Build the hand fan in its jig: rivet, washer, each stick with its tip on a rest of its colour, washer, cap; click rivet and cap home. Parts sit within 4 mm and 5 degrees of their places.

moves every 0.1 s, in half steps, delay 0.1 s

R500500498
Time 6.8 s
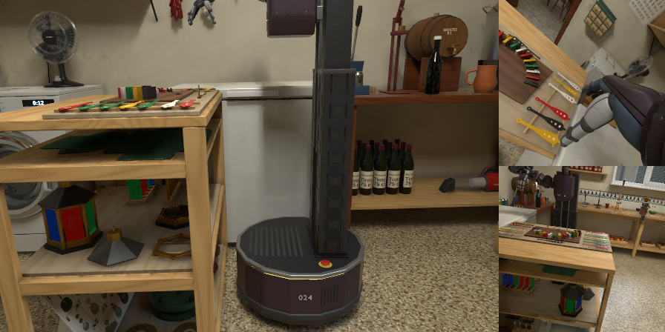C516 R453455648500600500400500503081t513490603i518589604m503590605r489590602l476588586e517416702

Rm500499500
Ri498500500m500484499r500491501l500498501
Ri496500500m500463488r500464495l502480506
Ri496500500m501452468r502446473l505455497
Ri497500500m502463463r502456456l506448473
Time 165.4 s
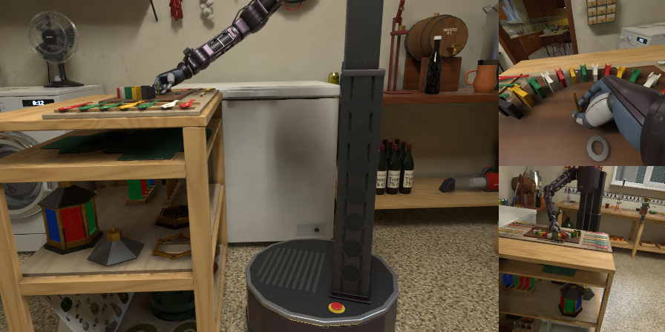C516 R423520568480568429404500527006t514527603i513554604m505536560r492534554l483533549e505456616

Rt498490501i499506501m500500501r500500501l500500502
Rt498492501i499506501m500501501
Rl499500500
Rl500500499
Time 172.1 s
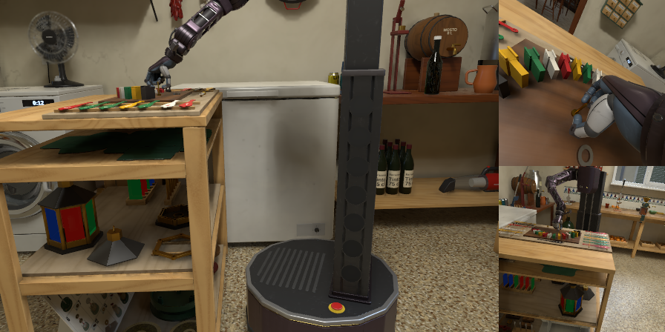C516 R421518567496599483402500522012t514520591i515553592m505537563r492534555l482532550e488437607

Rt500504500i500495500
Rt500504500i500495500
Rt500504500i500495500
Rt500504500i500495500
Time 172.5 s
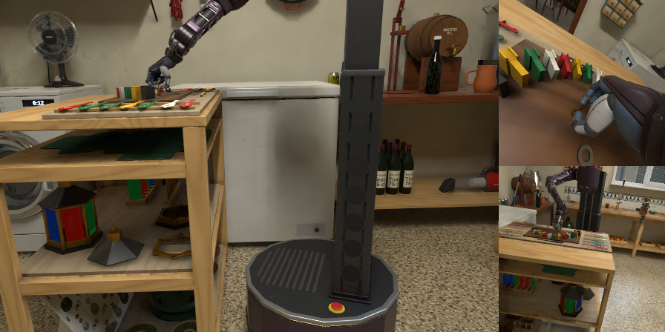C516 R421518567496599483402500522005t514525591i515548592m505537563r492534555l482532550e488437607

Rt500504500i501495500
hold
Rt500504500
Rt500500499
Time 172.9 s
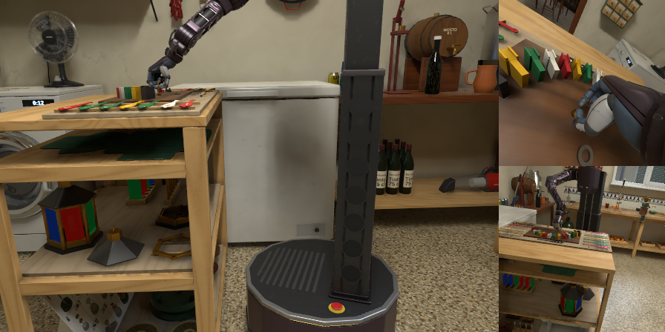C516 R421518567496599483402500522000t514529591i516543592m505537563r492534555l482532550e488437607

Rt500503498i500497498m500500499r500500499
Rm500500497r500500498l500500498
Rt501504499i501496498r500500497
Rm500500497
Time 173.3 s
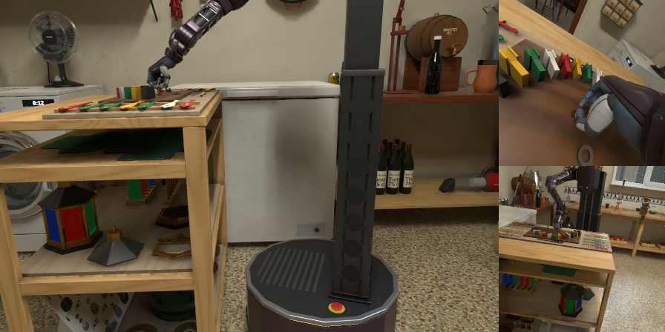C516 R421518567496599483402500522000t514529590i516543592m505537561r492534554l482532549e488437607

Rm500500497r500500498l500500498
Rr499500498
Ri500496498m500500498
Rm500500498r500501498l500501499
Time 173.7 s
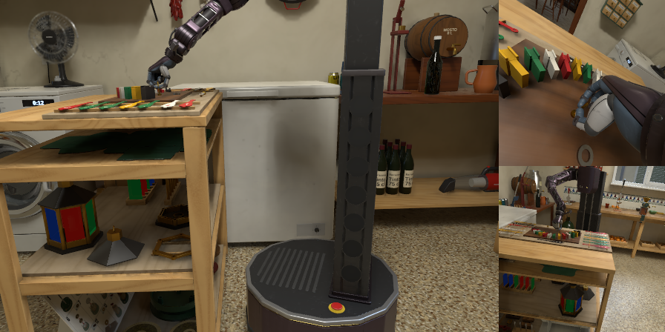C516 R421518567496599483402500522000t515530591i517542592m505537557r492534551l482533547e488437607

Rt501503498
Ri500496497l501501499
R502498498r500501499l500501499
R502494498t501504498m500500499
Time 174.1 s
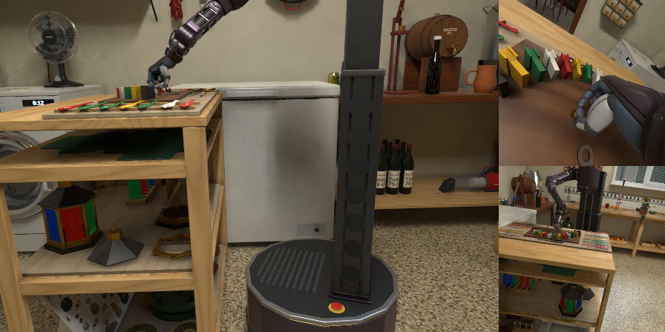C516 R421518567496599483402500522000t515529590i516542592m505537556r492535550l482534546e488437607

R502490498l500501499
R500486498
R500486498t500505498r499500499
R502486498l500500499
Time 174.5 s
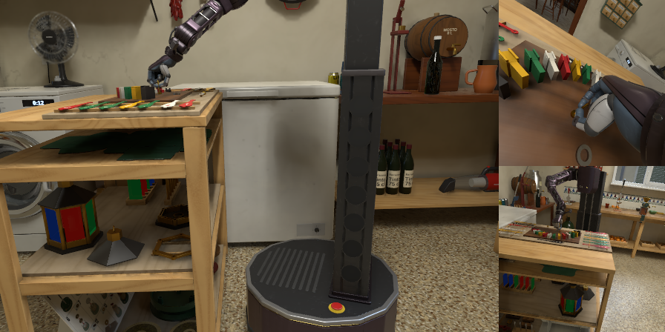C516 R421516567496599483402500522000t515529590i516542591m505537555r492535549l482535545e488435608

R502490498m500501499
R502494498
hold
hold
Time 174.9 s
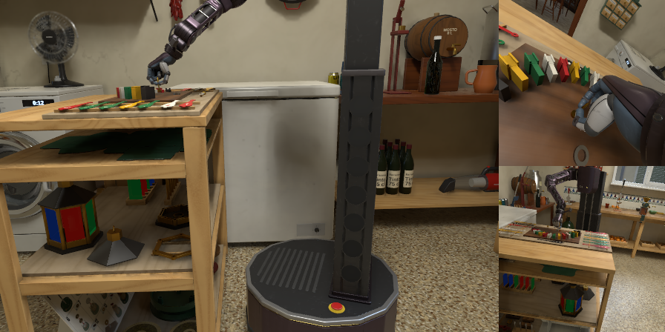C516 R421514567496599483402500522000t515529590i516542592m506538554r491535548l482535544e488435608

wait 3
R508498502
R518498507502500502500
R535498514502500504500
R547500519502500504500
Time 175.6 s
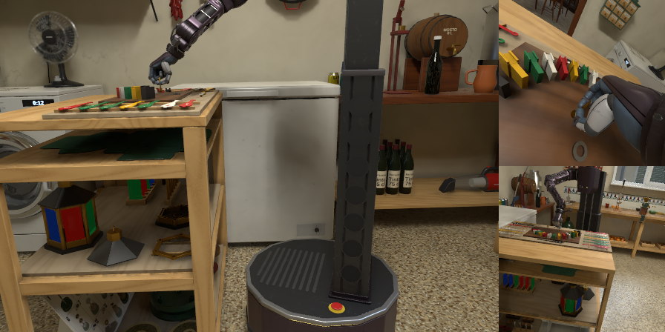C516 R425514569495599484402498522000t515529590i516542592m506538554r491535548l482535544e490435611

R553500523502500504500e529500544
R551500523502500504500e528498540
R541500518502500504500
R529502510502500504500
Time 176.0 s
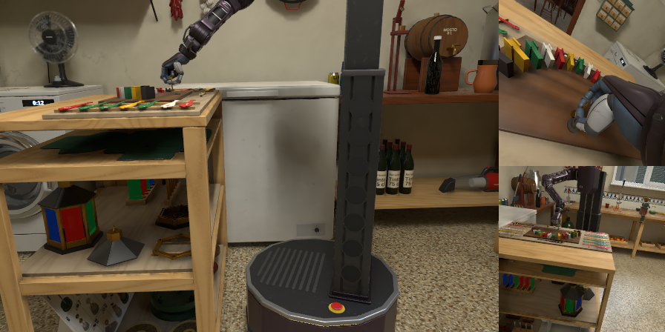C516 R434514574492599486403495522000t515529590i516542592m506538554r491535548l482535544e495435619

R516500503
R506500500
hold
hold
hold
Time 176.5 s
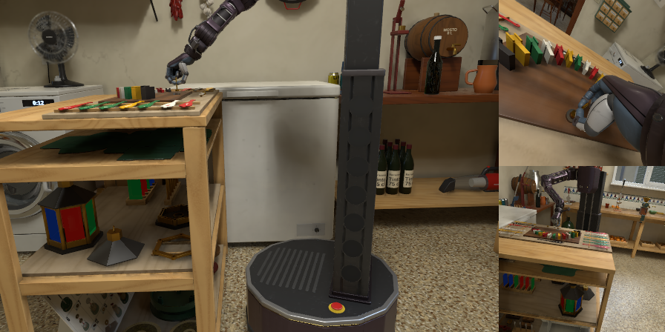C516 R435515574491599486403494522000t515529590i516542592m506538554r491535548l482535544e497436621

R500502498
R498506500
R498506500
hold
R500502498
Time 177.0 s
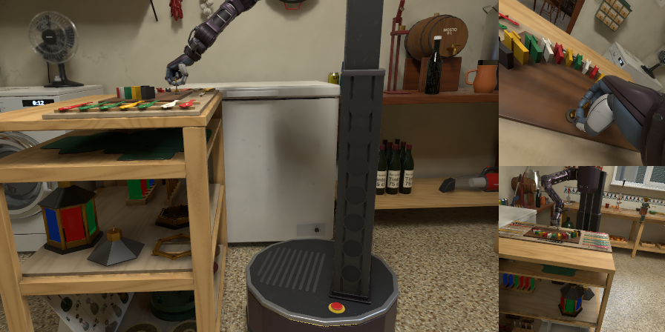C516 R435516575491599486403494522000t515529590i516542592m506538554r491535548l482535544e497436620

R500504498
R502504498
R502504498
hold
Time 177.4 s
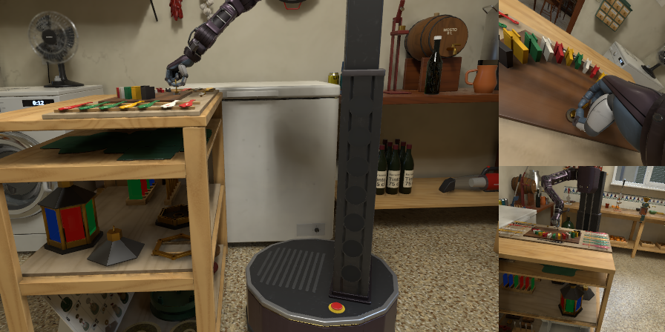C516 R435517575491599486403494522000t515529590i516542592m506538554r491535548l482535544e497437620

R500502498
hold
hold
hold
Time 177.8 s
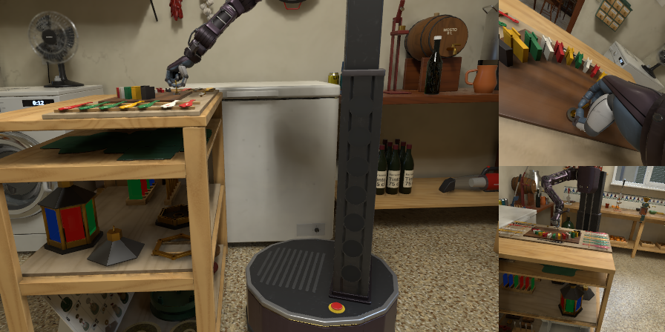C516 R435517575491599486403494522000t515529590i516542592m506538554r491535548l482535544e497437620

hold
hold
R500502498
hold
hold
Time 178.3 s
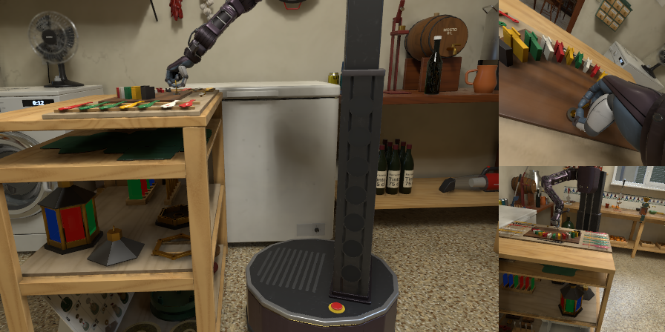C516 R435517575491599486403494522000t515529590i516542592m506538554r491535548l482535544e497437620

hold
Rt500502500i500498499
Rt500499500i500499500
R502500498t500498500i500502500
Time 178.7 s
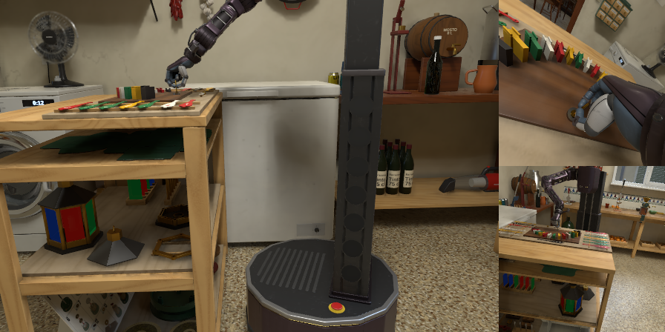C516 R435517575491599486403494522000t514528591i516542592m506538554r491535548l482535544e497438620

Rt500496499i499504500
Rt499490500i498515500m500500502r500500502l500500501
Rt499481502i497525500m500499503r500499504l500500502
Rt498486502l501499504
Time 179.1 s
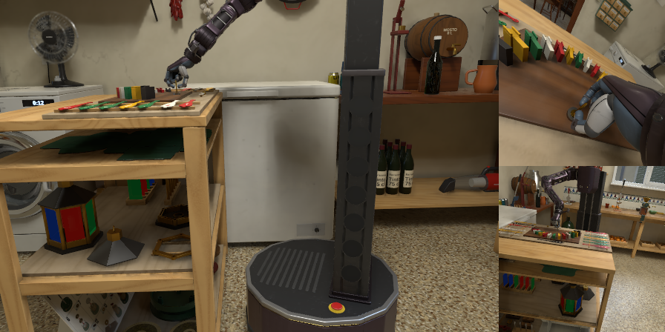C516 R435517575491599486403494522015t514519591i514556592m506537556r491535550l481535545e497438620

Rt499492499i499512499m500500505r500500503
Rm500500505r500500502l500499502
Rt500500499r500500502l500500501
Rl500500501
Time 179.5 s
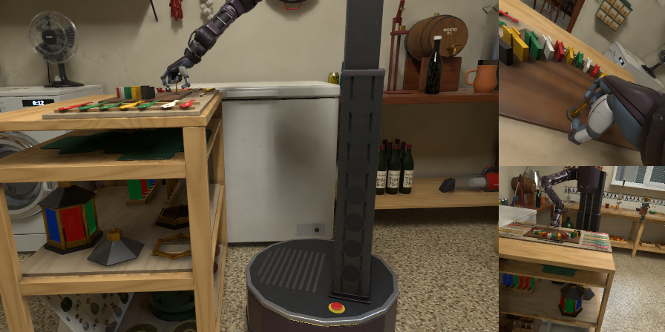C516 R435517575491599486403494522029t513511591i513568591m505537562r491534555l482534549e497438620

Rm500500501r500500502
Rl500500501
hold
R500496496
R500488496
R500476496
R502462498
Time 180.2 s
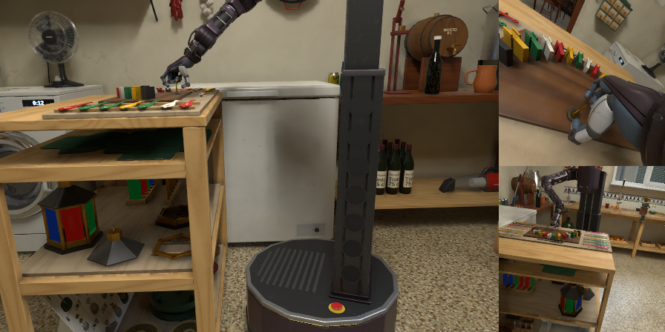C516 R435515575491599486403494522029t513511591i513568591m505537562r491534555l481534549e497436620

R502452498504500504500e499466514
R504448498507498510500e499470512
R504454496509498514500
R504466496511498517500
